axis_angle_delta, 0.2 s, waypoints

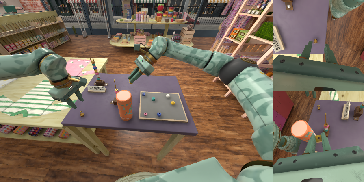R 505 -81 1176, -9 71 -70, 99 12 0, 19. L 460 198 1114, -1 0 -100, -87 49 1, 38. Base. Camera 118 -18 1472, 70 -16 -70, -23 -97 0

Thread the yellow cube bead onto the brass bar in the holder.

right position: 1.2 3.5 1.7; rotation: 0.54 -0.63 -0.56 0.3; gripper: 1.4
left position: 0.0 0.0 0.0
base: 0.0 0.0 0.0
